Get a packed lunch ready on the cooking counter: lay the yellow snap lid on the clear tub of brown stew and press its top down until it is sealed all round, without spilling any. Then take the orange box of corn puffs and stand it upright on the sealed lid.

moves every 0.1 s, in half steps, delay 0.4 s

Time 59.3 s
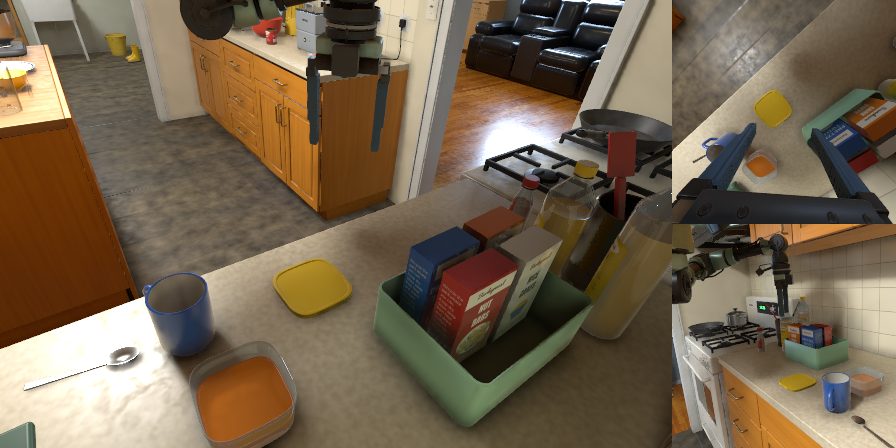C535 R504561385500600500598500481080e514509459

hold
R499518492500492500500
R498548482500480500500
R494572473500470500500
R494582469500466500500e504530471
R495586466500464500500e502530469
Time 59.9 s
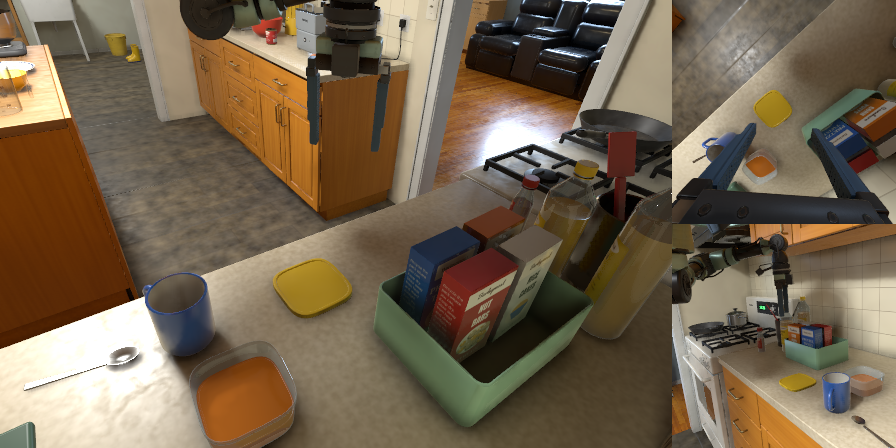C535 R504561385500600500598500481080e514509459

R495588466500462500500
R495588466498462500500
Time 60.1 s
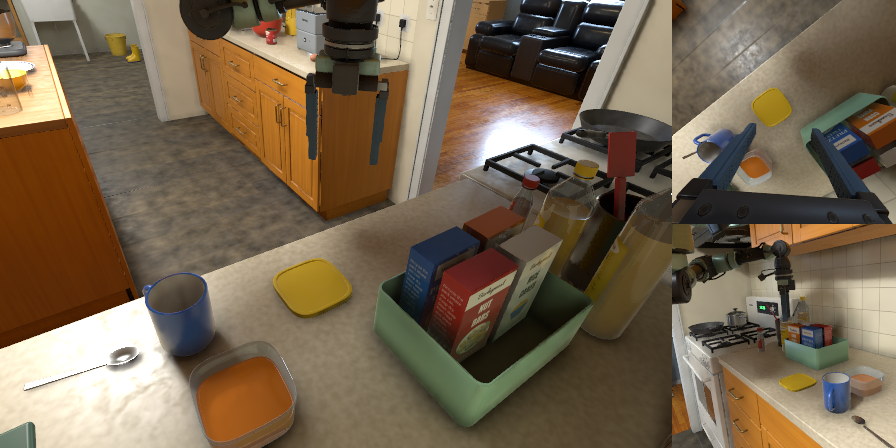C535 R504568383500600500600500491080e514511457

R493588467498462498500
R493588467500462498500
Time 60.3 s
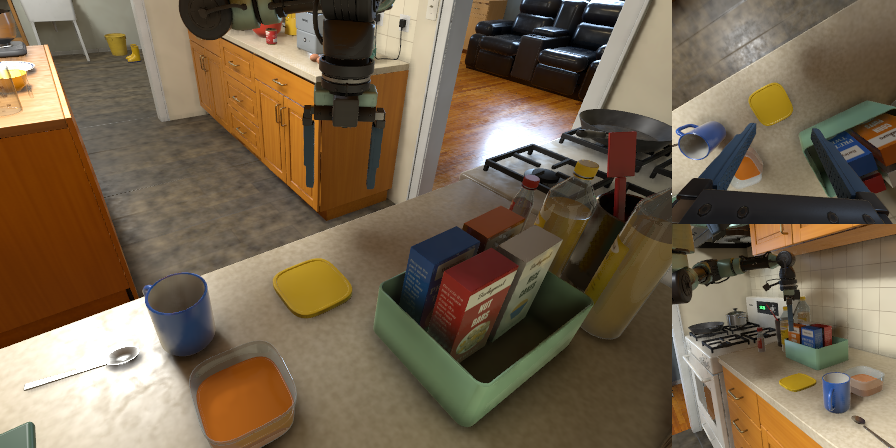C535 R503577379500600501600500504080e515515454

R495588464500462500500e491542461
R496580468498466500500e491536467
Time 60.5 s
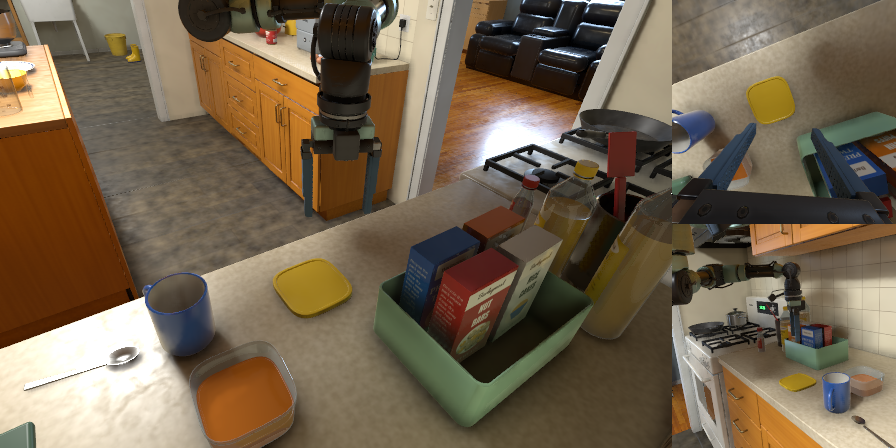C535 R502587375500600501598500519080e515519450

R494568475498472500500
R496542484500482500500
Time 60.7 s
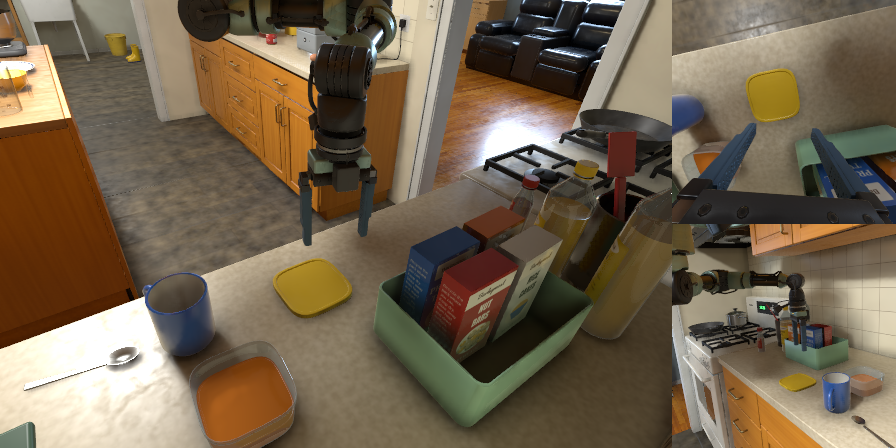C535 R502597372500600501594500533080e515524446

R501514494
hold
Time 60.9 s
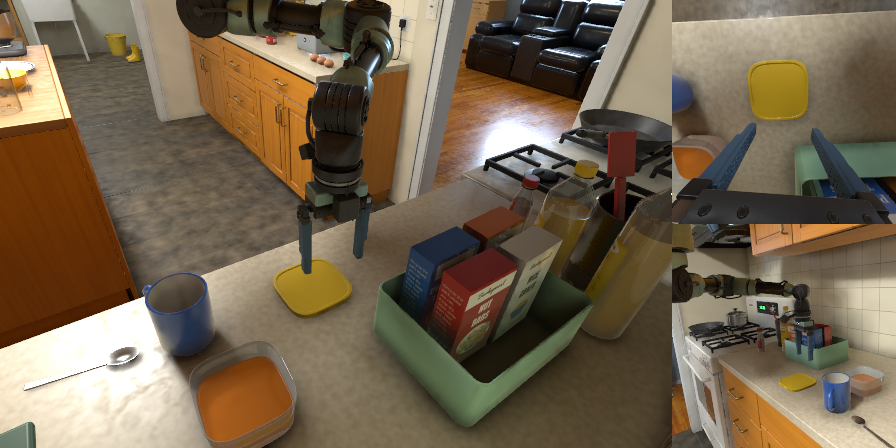C535 R501606368500600501589500546080e514529442

hold
R502502498
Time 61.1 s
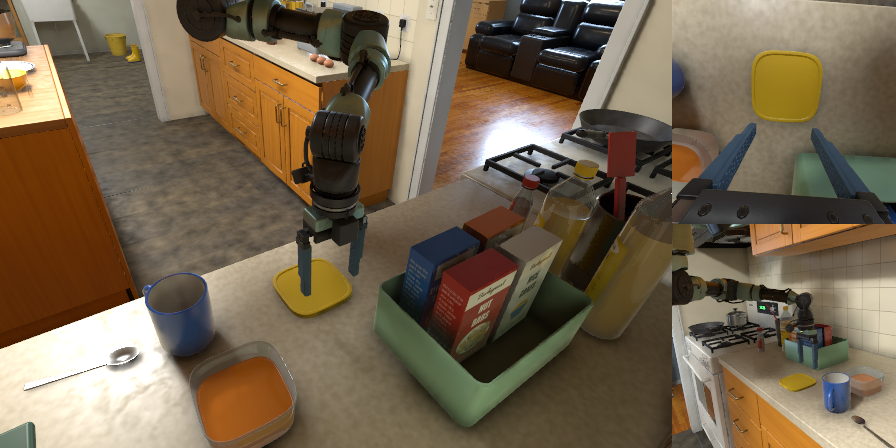C535 R501613365499600500584500555080e513534438

R514520482
R524540468
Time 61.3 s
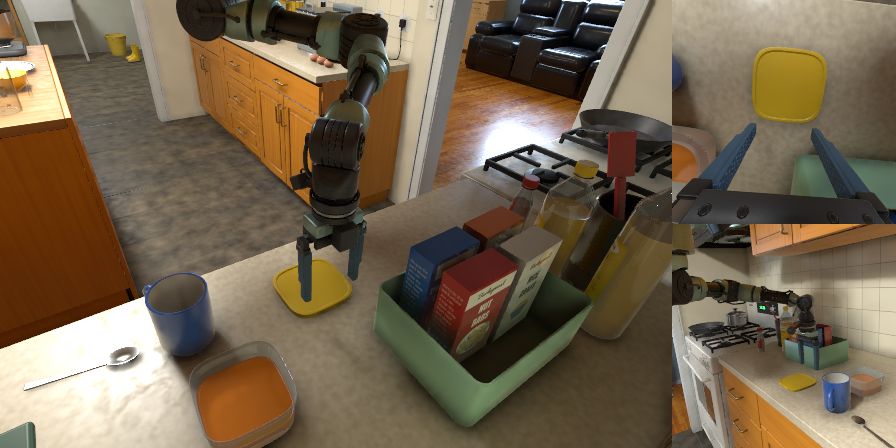C535 R501614365500600501583500556080e512535437

R519552473
R507552491
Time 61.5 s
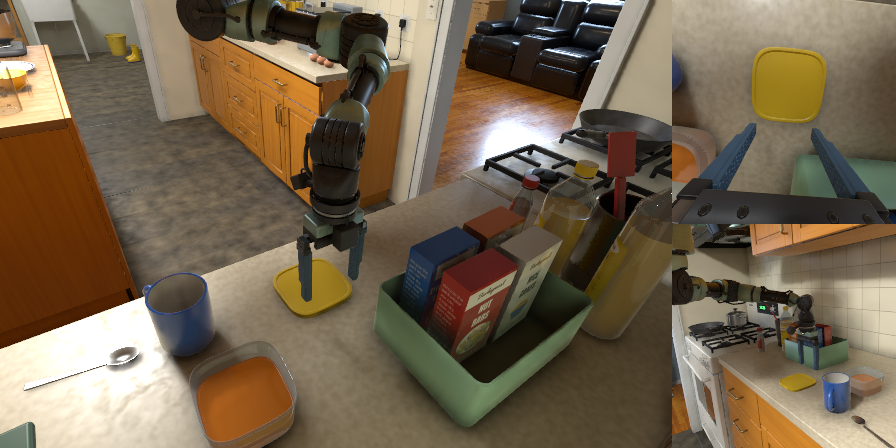C535 R501614365500600500583500556080e512535438

R493534511498502498500
R481512527498504498500
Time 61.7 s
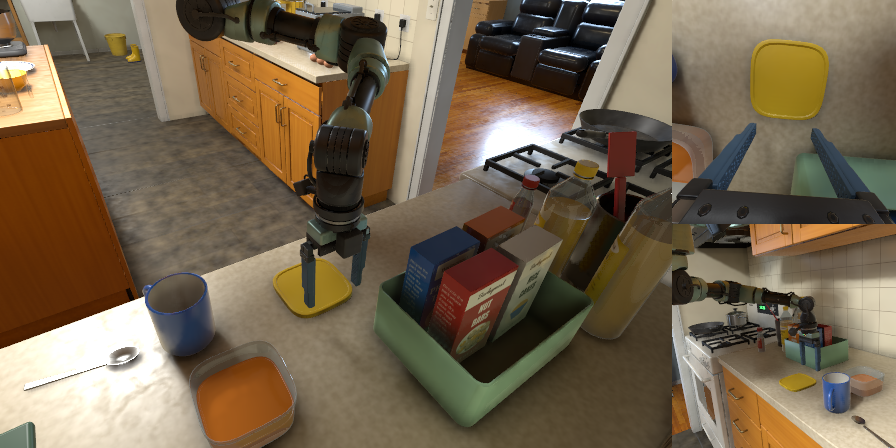C535 R503617363500600501583500556080e512536436

R465502541500510500500e513488533
R454500551500518500500e513488537
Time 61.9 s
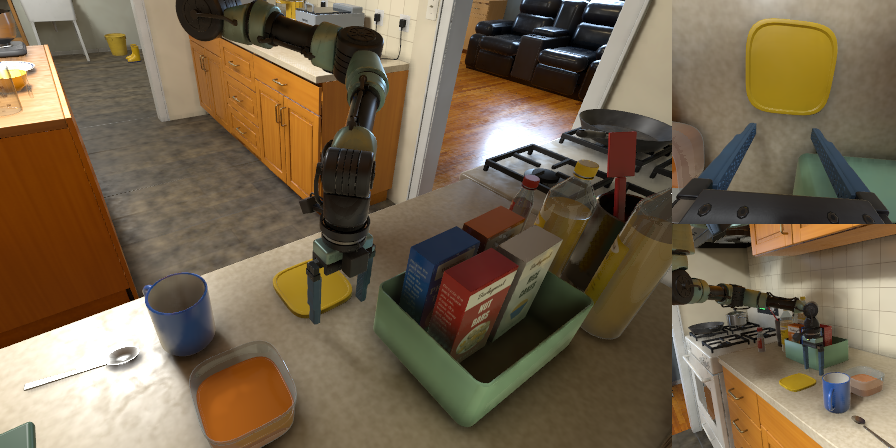C535 R504623360499600501583500556080e510539433

R451500555500522500500e512494541
R451500557500522500500e509496537
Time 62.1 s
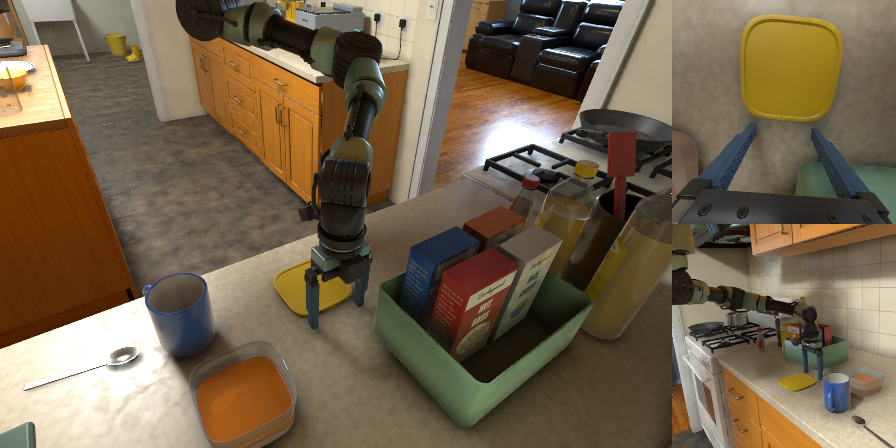C535 R503626362500600500584500555080e510542433

R456500559500520500500e509494539
R463500557502518502500e509492539
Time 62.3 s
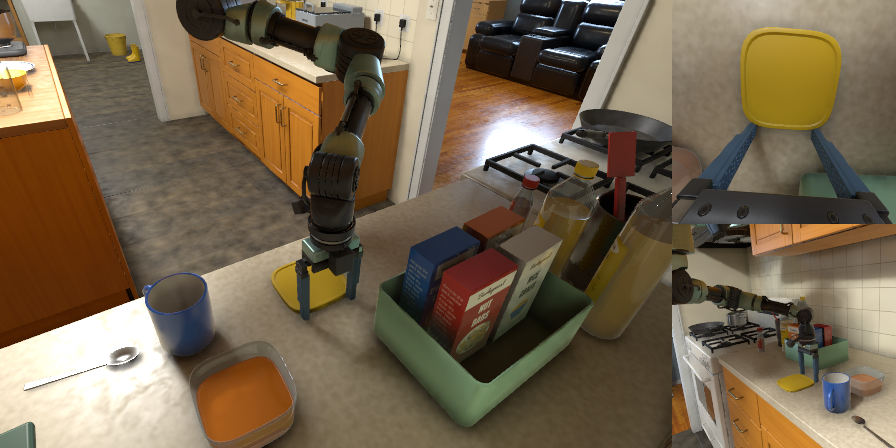C535 R499626367500600500586500550080e511541437

R474500548502510502500
R481494537500504500500
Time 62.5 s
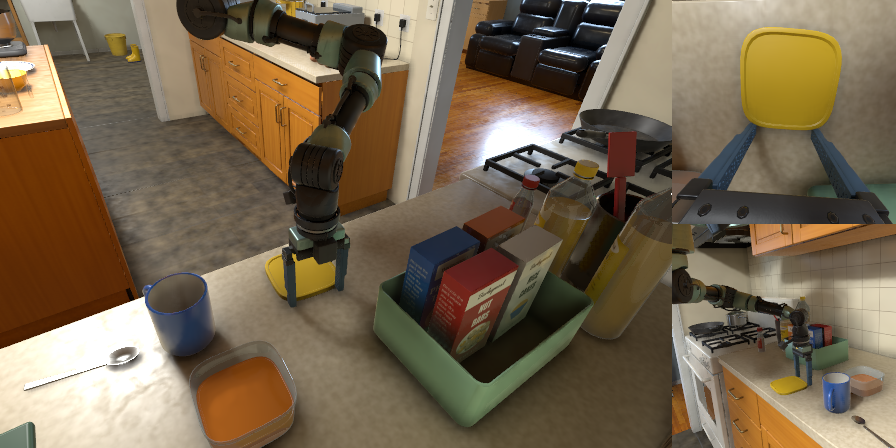C535 R493626373500600500590500543080e513540441

R493466519500502500500
R503438506498506498495
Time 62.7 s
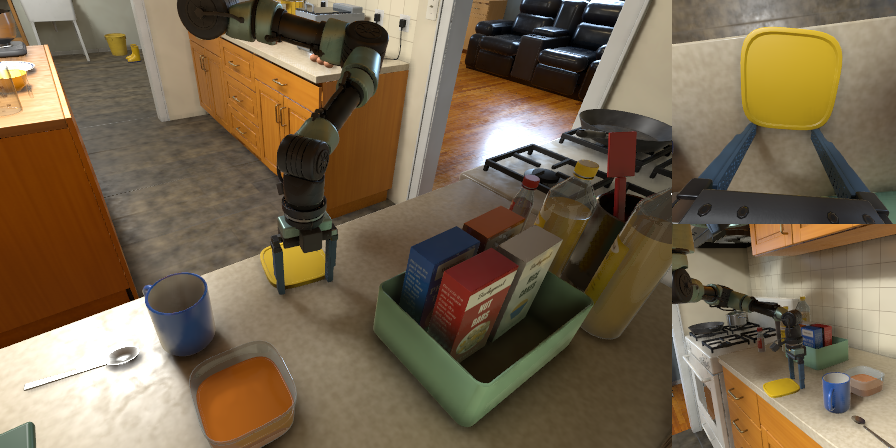C535 R489626380501600499593500536080e514539446

R509440509485524492500
R513458522470542484490
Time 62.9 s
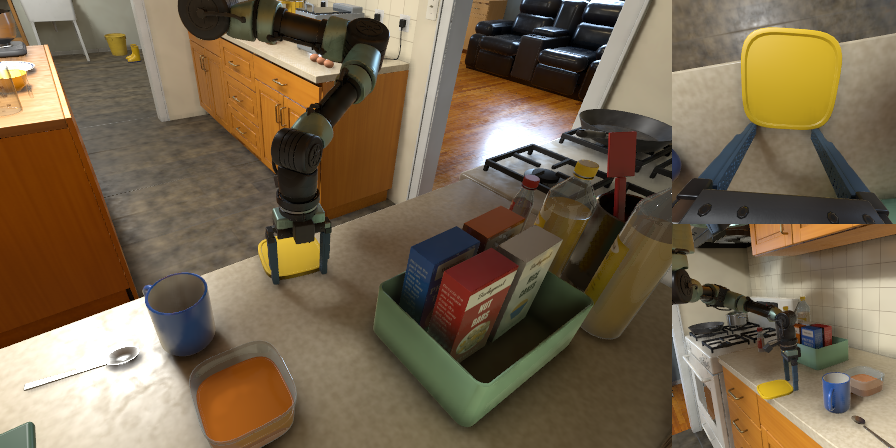C535 R486626384500600500594500533080e514539450

R512478531463552481500e497470607
R511490533463554481496
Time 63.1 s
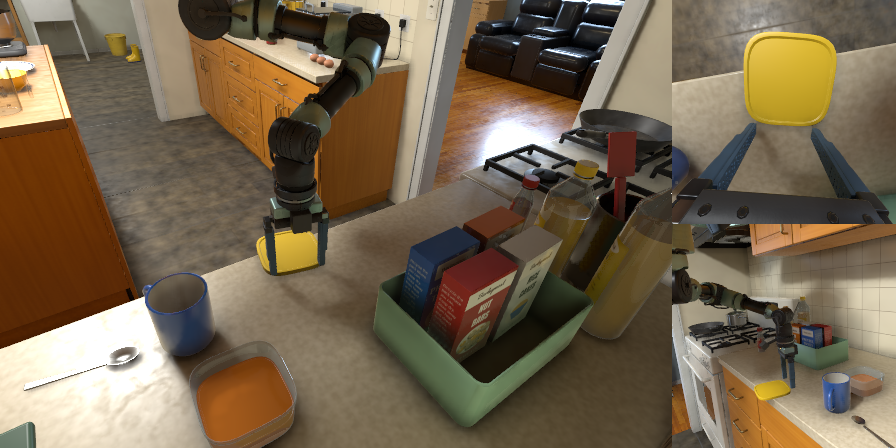C535 R486621386501600499595500532080e515537452

R509492533463554481500
R507492533463554481495
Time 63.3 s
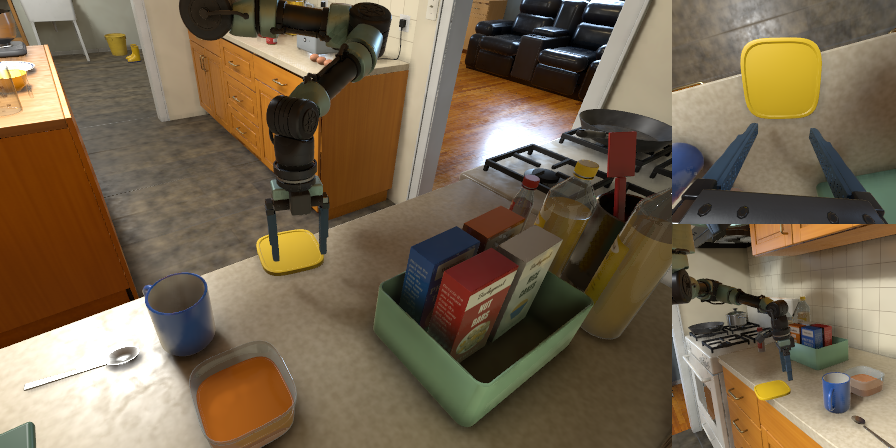C535 R487615387504599491598498521070e516533457

R505494534463554481500
R505494534463552479495
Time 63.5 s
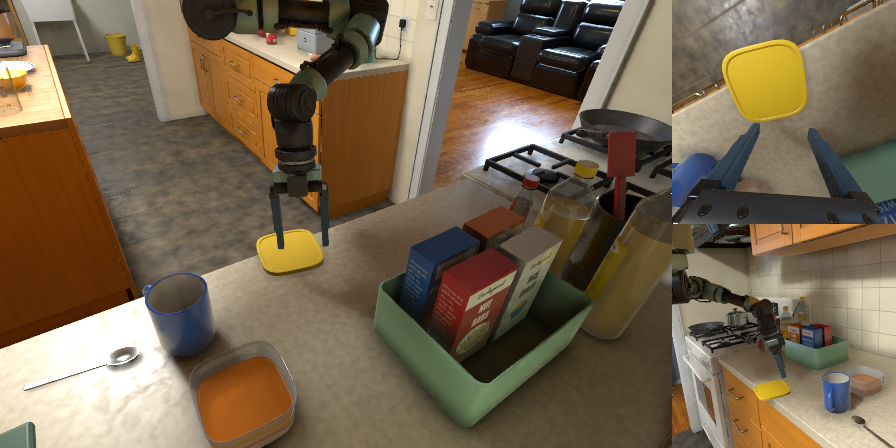C535 R488613391508596475600492501066e516530468

R504494532462552475500
R502494532462552475495
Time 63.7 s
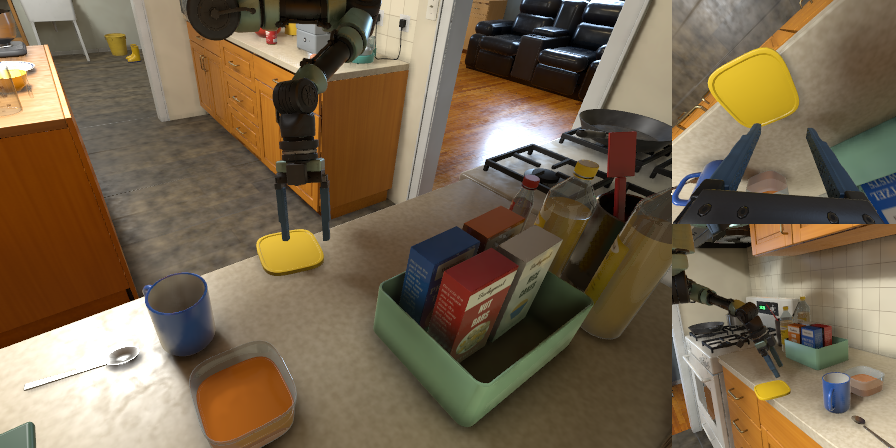C535 R489612395508591460597483482061e513528482

R501496534462550473500
R497496535462550471495
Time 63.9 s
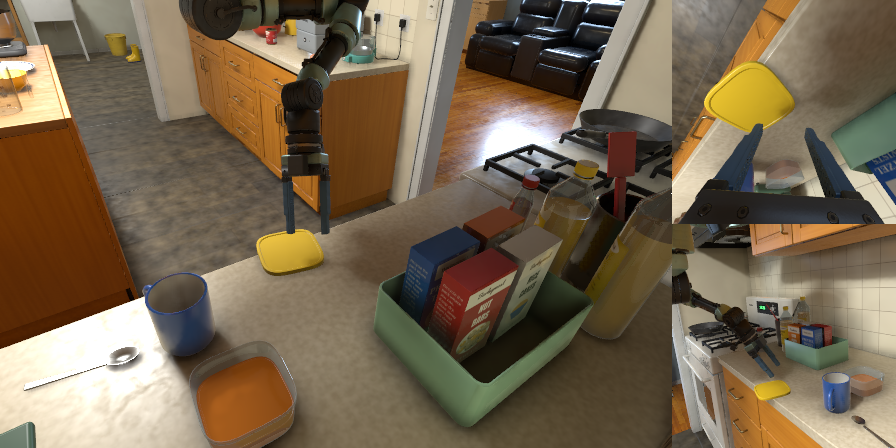C535 R490612399506584446590472466056e507526495

R495498535462550471500
R495500535462548471495
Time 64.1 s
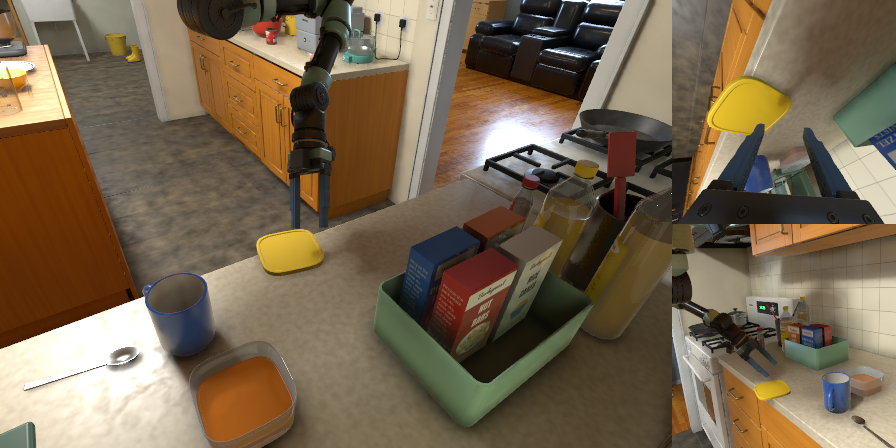C535 R490611402502575434579458455051e500524506

R492500533461546469500
R490500534461546467495
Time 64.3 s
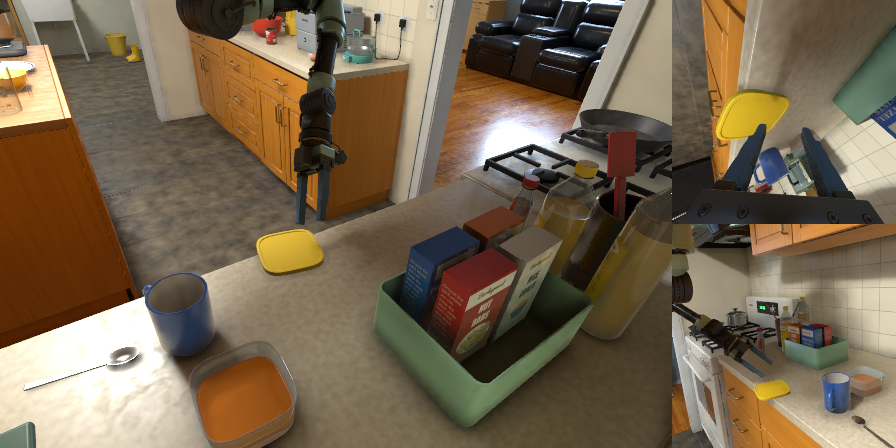C535 R490611406496565424564443448046e495521511

R489502536459546467500
R491504538461544467496
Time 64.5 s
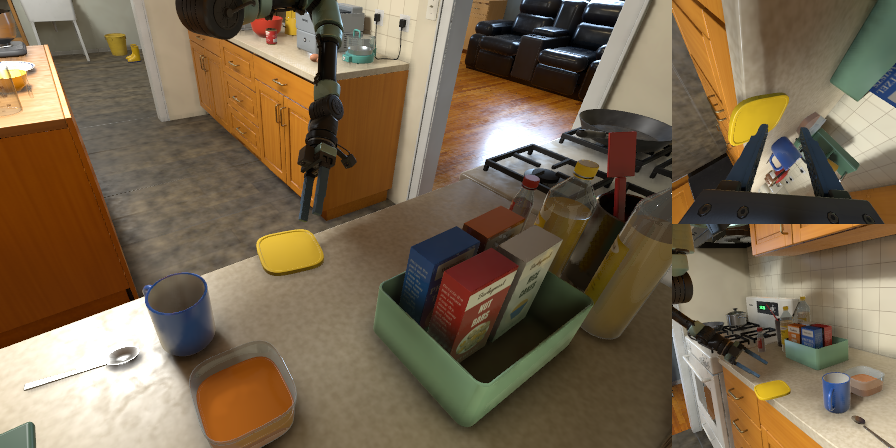C535 R490611410487554417547429447041e491522515

R492504533466538470500
R492502527470532476500
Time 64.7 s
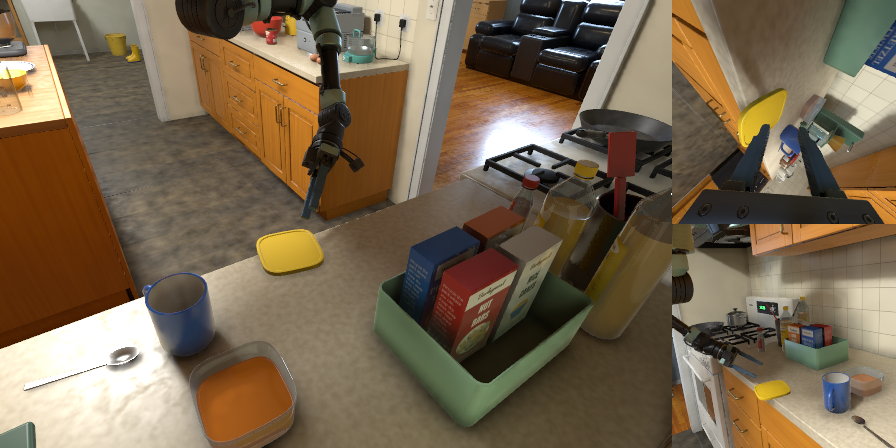C535 R489611414479544413528417452036e489526517

R494500515482520486500
R499500504
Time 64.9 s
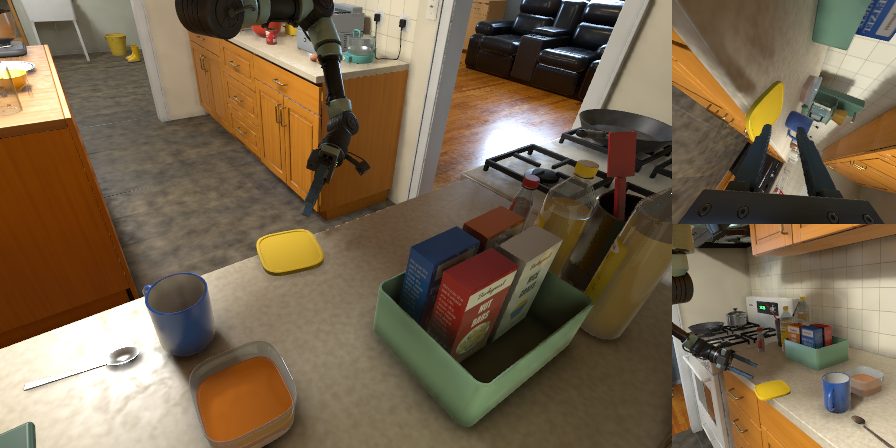C535 R488611418468534411509408462032e487531519

R500500500
hold
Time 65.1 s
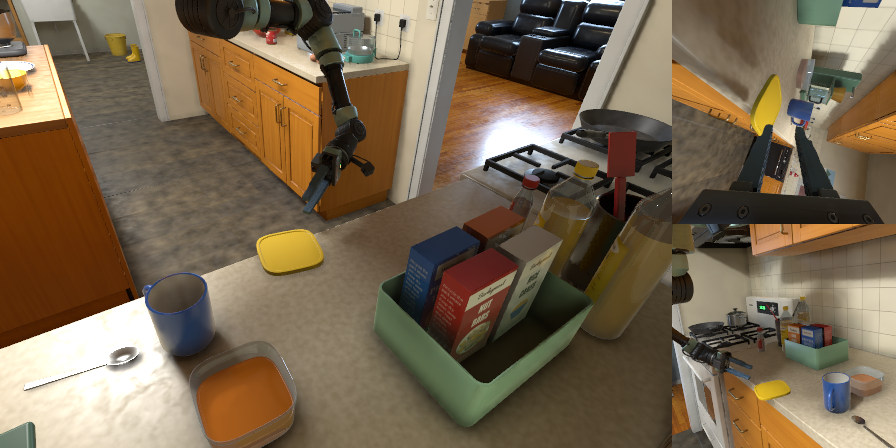C535 R487612422459527413495404473032e486536519

R500504500498498500497
R498532498487486506497
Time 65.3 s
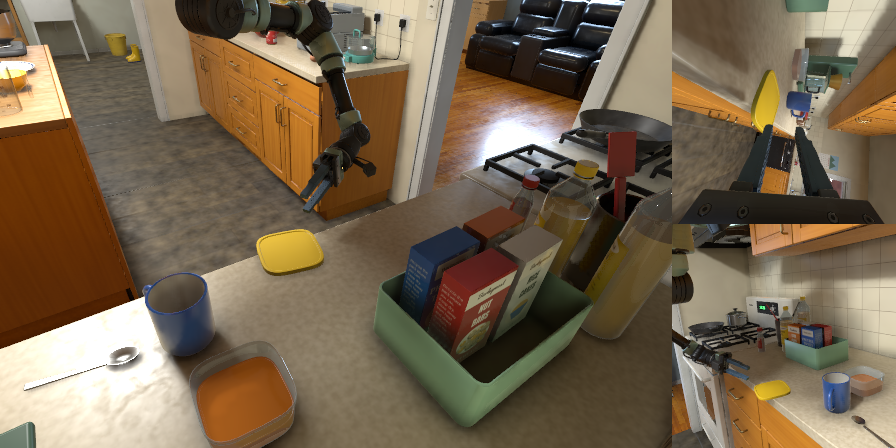C535 R487612423455524414489403479032e486539518

R495560497473474510500
R495564491469472510500
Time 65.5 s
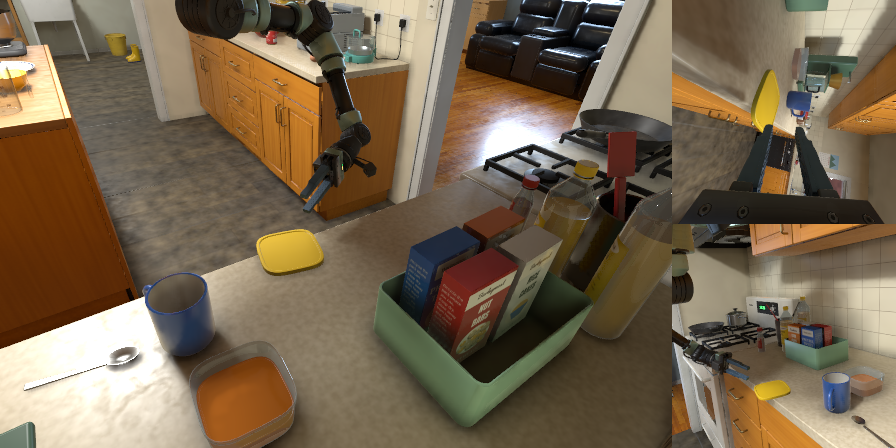C535 R487612423455524414489403479032e486539518

R498554484475478509500
R494534475487488506500
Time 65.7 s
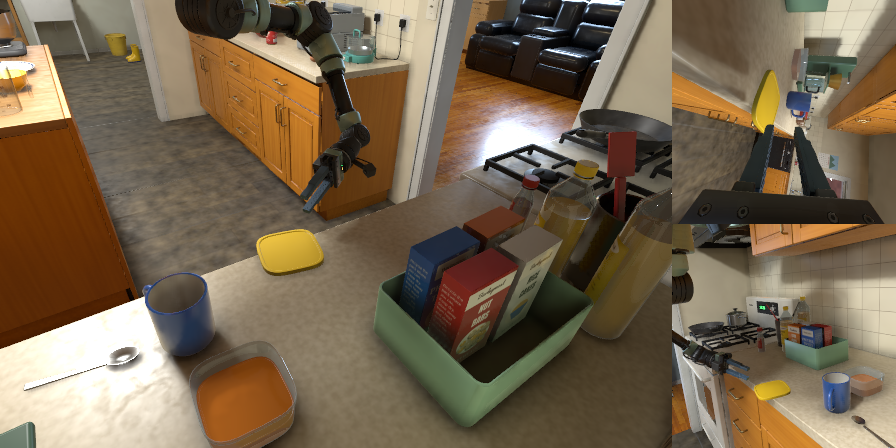C535 R487613423457522413490402481029e486540518

R490512469496496503471
R493502479
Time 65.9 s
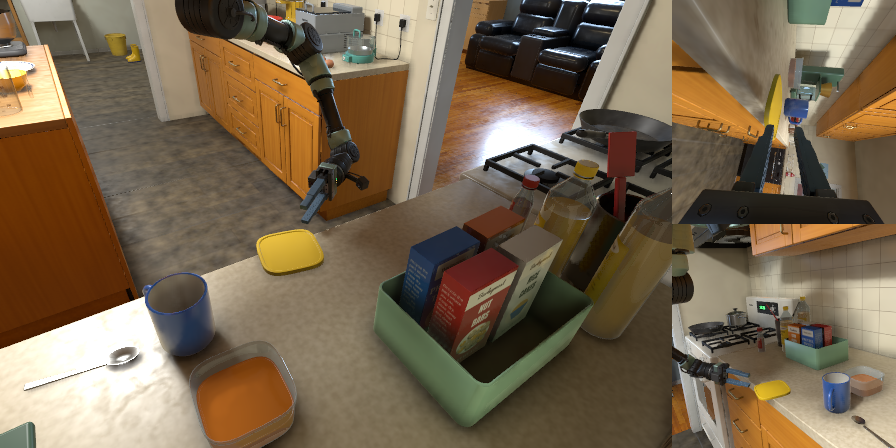C535 R486620423466509406496400491029e480552519

hold
hold
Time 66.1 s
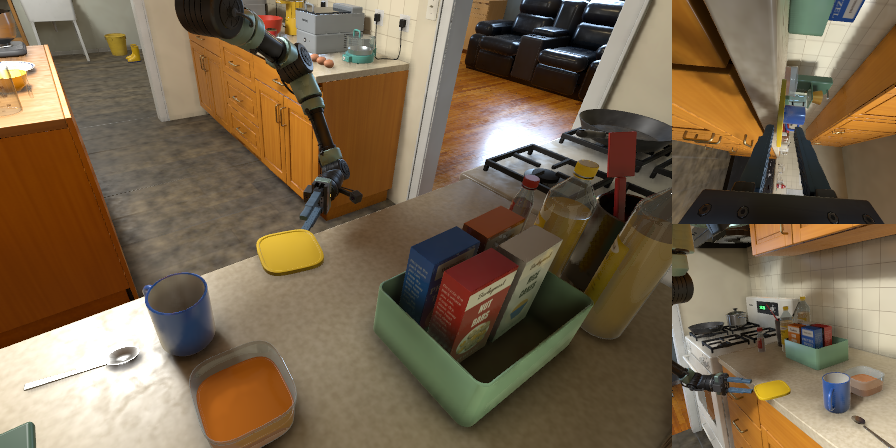C535 R486625421472500404500400500029e475563516

hold
hold
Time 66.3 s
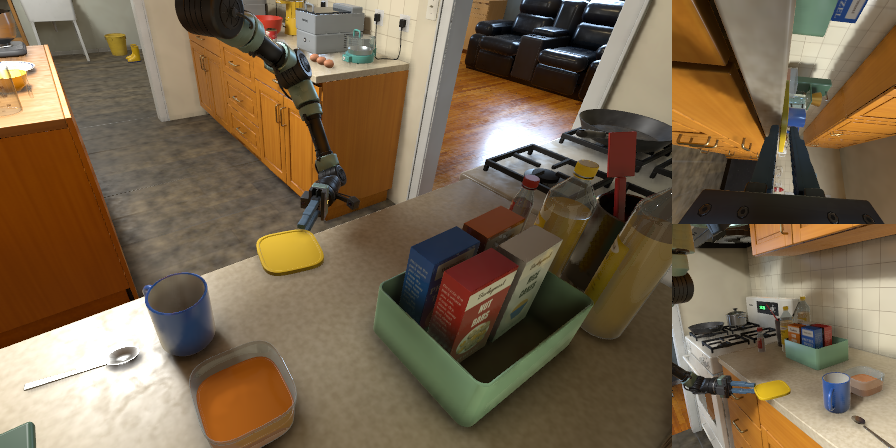C535 R485626417473499404500400501009e474566515

hold
R503468494508498497500e509458521
R508434483516498496500e521424533
R507424461516498496500
R503430437512496496500
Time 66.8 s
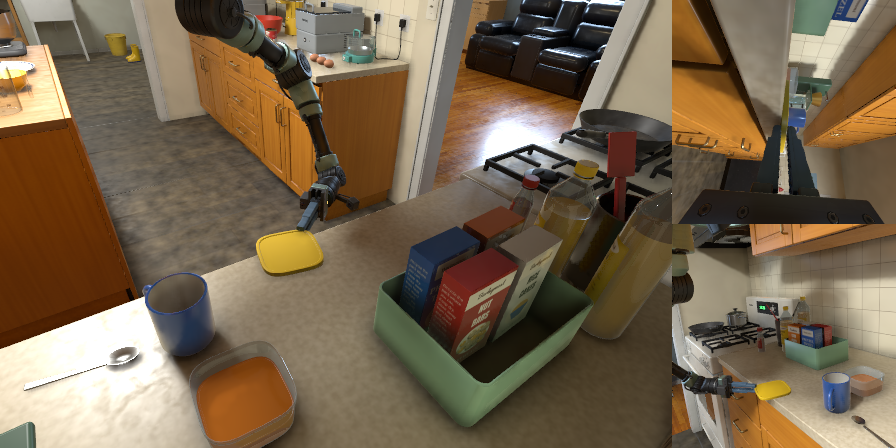C535 R485626417473499404500400501008e474566514

R501440417510494499500
R500450409508492499500
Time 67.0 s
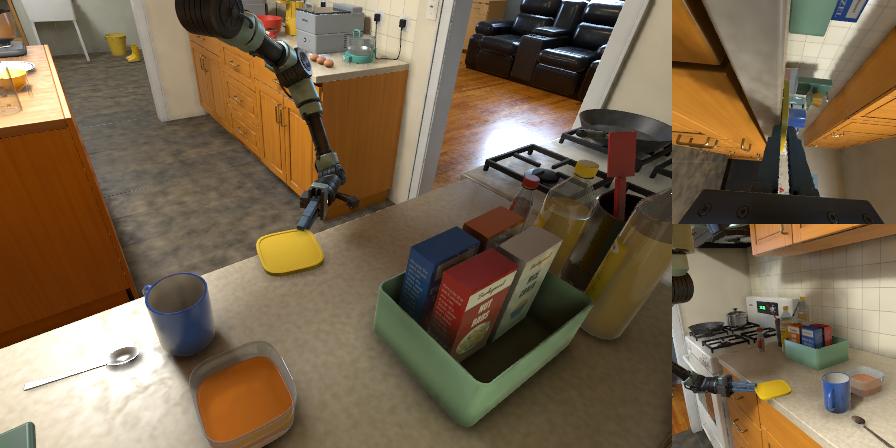C535 R485623416474502404499400498008e475563516

R501454405504492499500
R499456405504492499500
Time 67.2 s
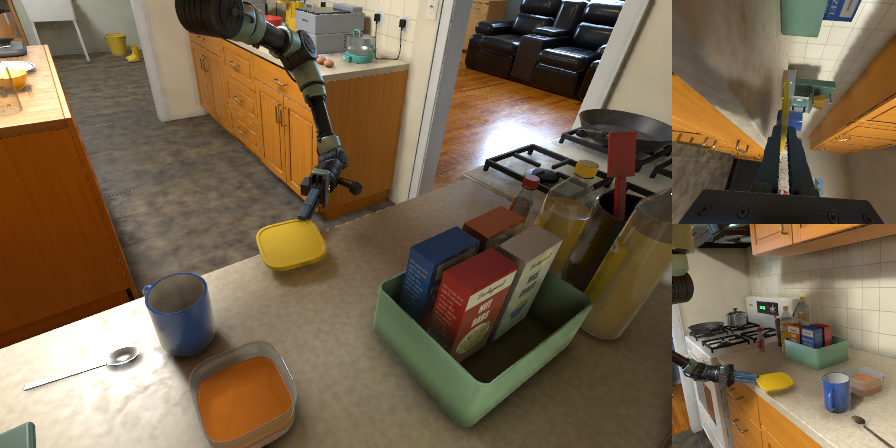C535 R486615412474509404498400492008e477554519

R497458406506492499500
R497458404506492499500
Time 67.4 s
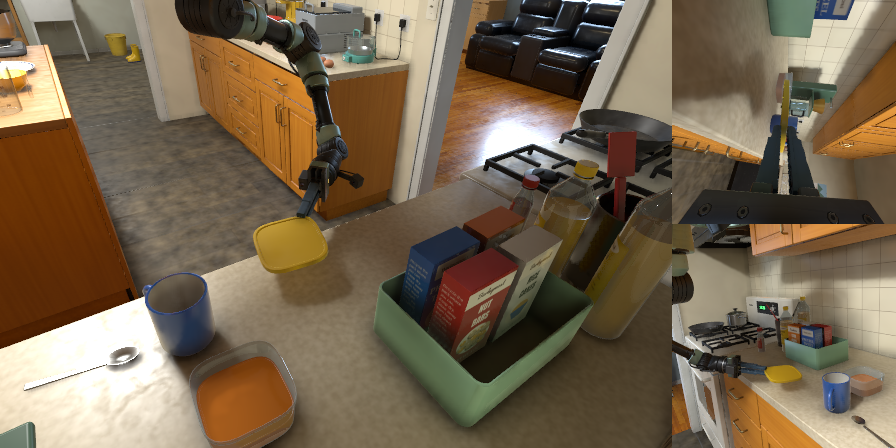C535 R486608403476513404497401487008e480551519

R495458404506492497500
R489460405506492497500
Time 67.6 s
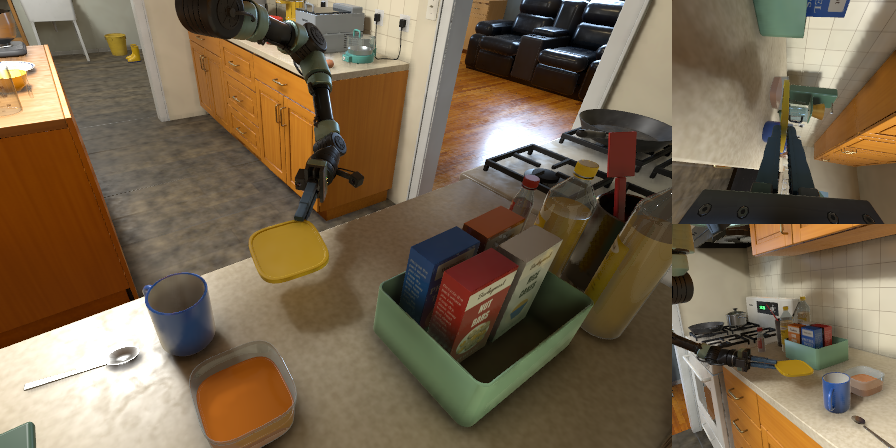C535 R486603393479515403497401485008e484552516

R481464404506492499500
R473470407506494499500
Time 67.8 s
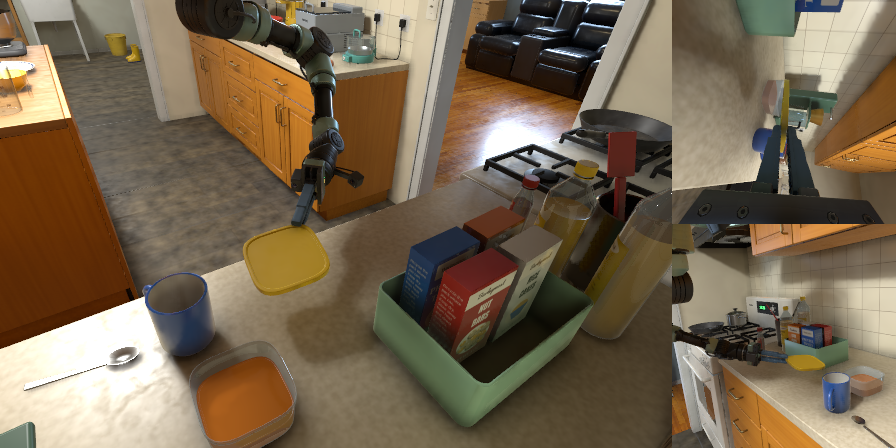C535 R485598383482517403497402483008e488554511

R469476419508496499500
R469484438506496499500
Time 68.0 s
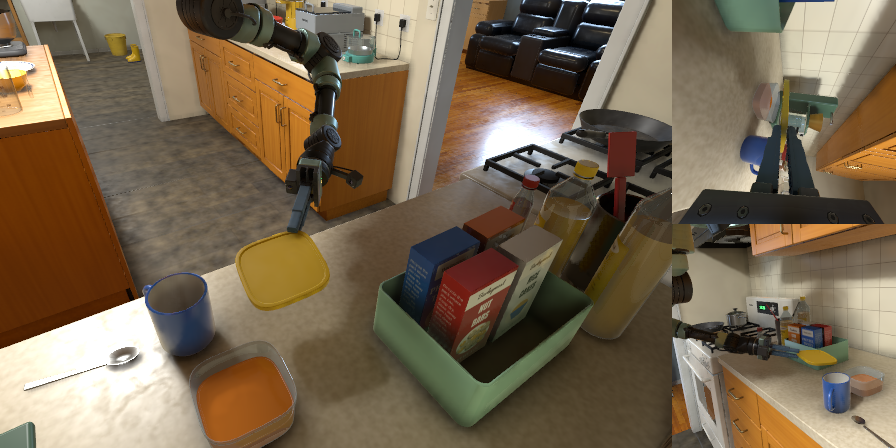C535 R485594372484520403497402480008e494555505

R481492464504498499500
hold
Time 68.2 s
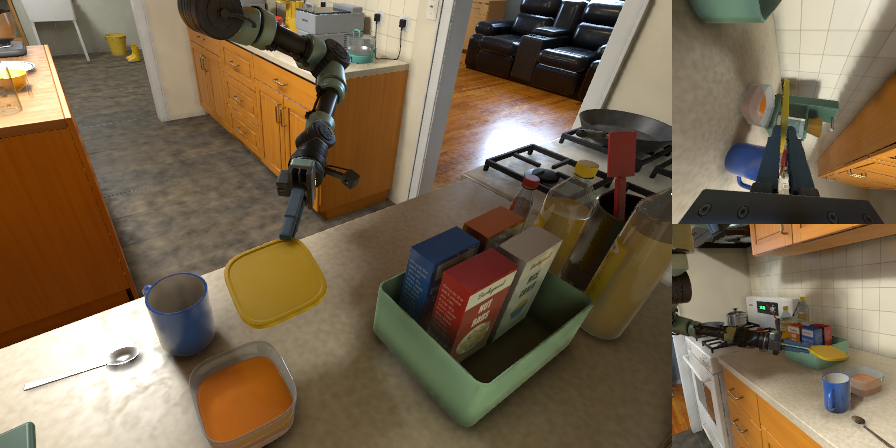C535 R483590361487522403497403478008e499558496

hold
hold
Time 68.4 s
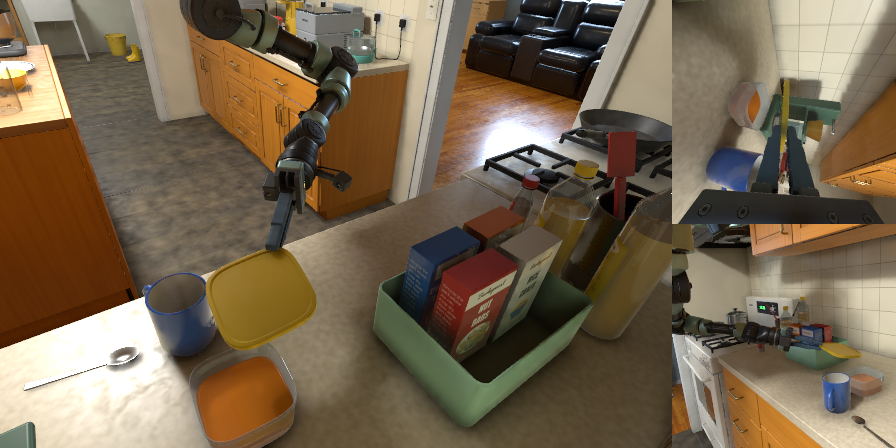C535 R479587352488525404497403475008e503559486

hold
hold
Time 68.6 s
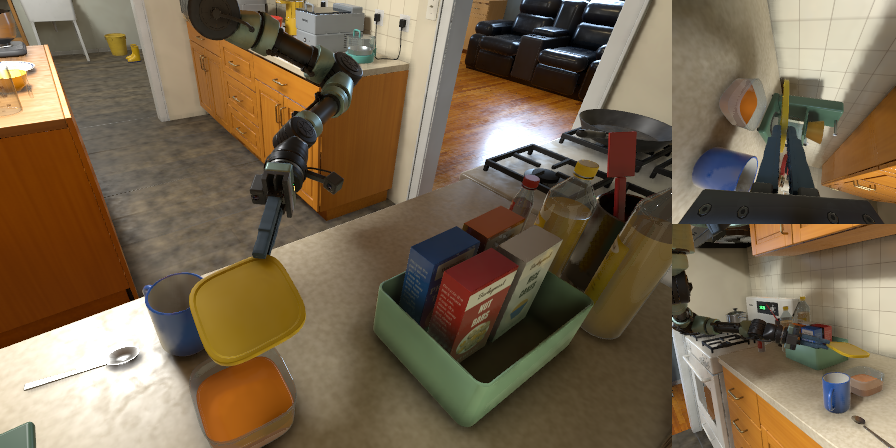C535 R476586348489527404497404473008e504561481

R499522476496500501500
R495544452494500501500
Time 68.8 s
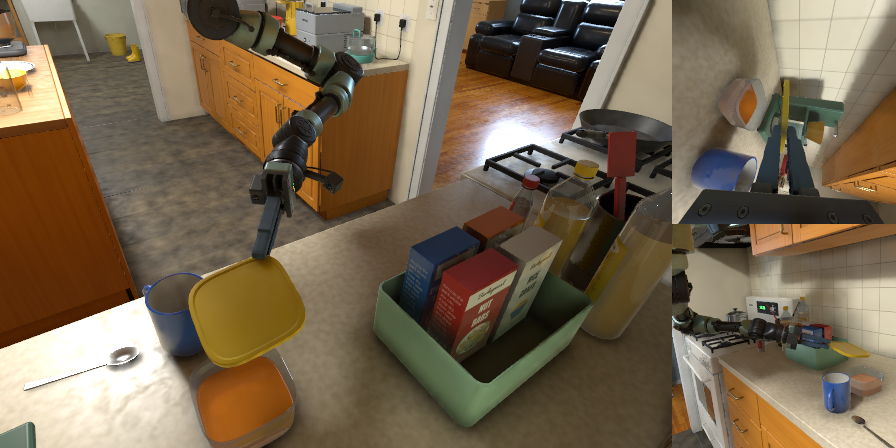C535 R476586348489527404497404473008e505560481

R490552443494500501500
R493550448494500501500
R495540464
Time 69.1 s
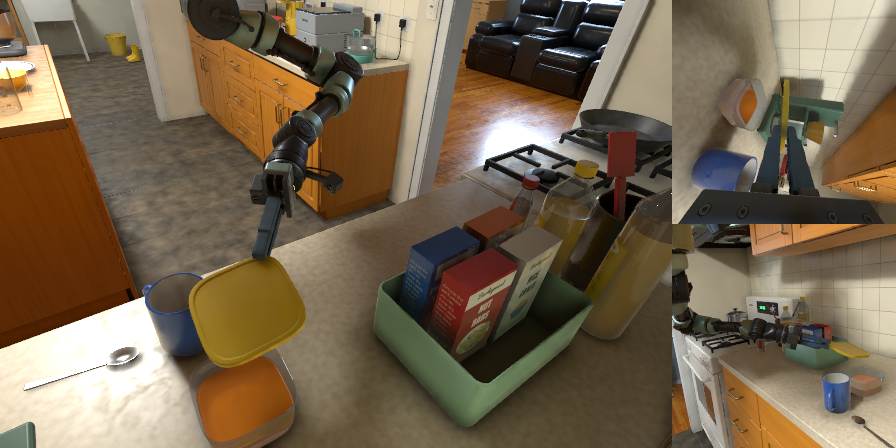C535 R477586348489527404497404473008e505560481

R498530482498500500500
R499526492
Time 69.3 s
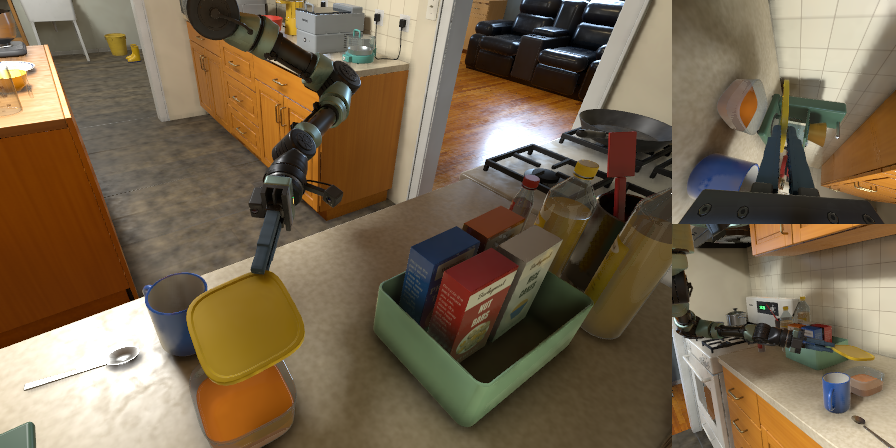C535 R476591343489525404497403476008e502566476

R500526498
R500524502
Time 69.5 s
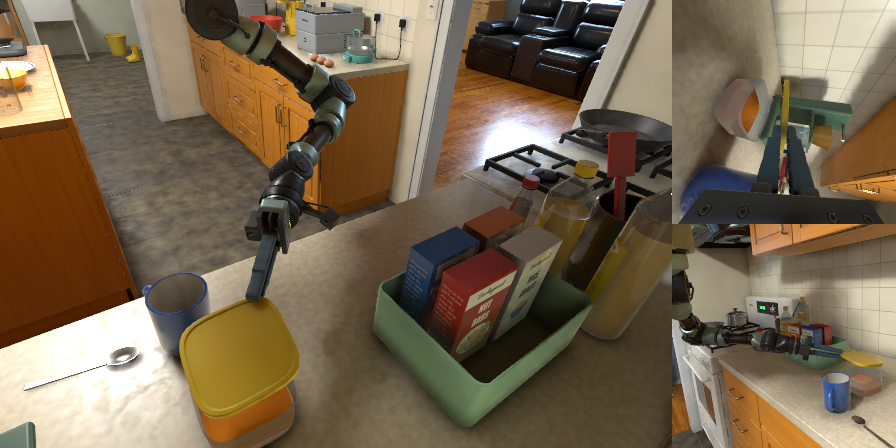C535 R475596337489523403498403478008e499573471

R501520504500500500514
R501512504
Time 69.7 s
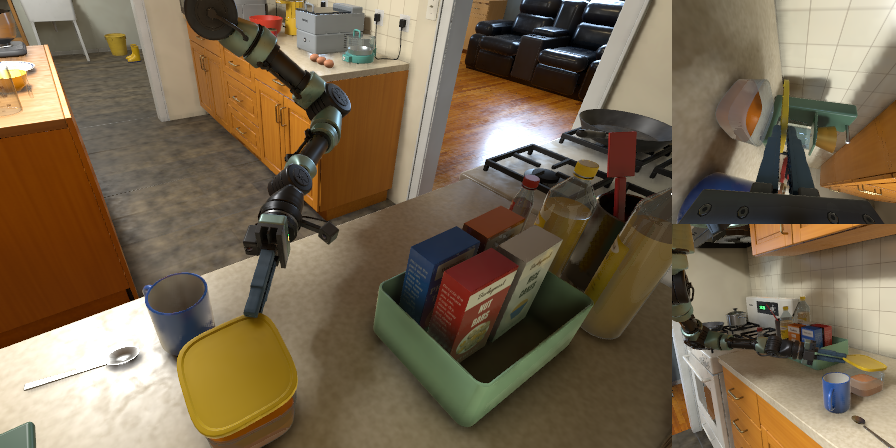C535 R475600335489522403498402478008e497575469

R500504502
hold
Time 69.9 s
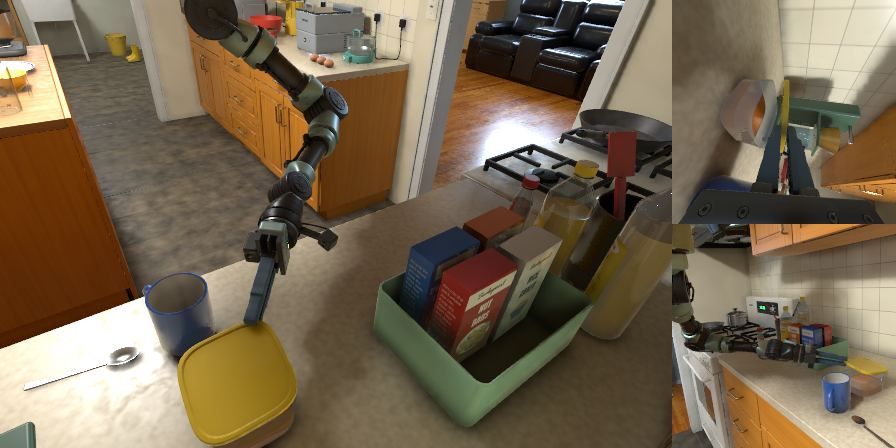C535 R475603334489522403498402478008e496577469

hold
R501504506
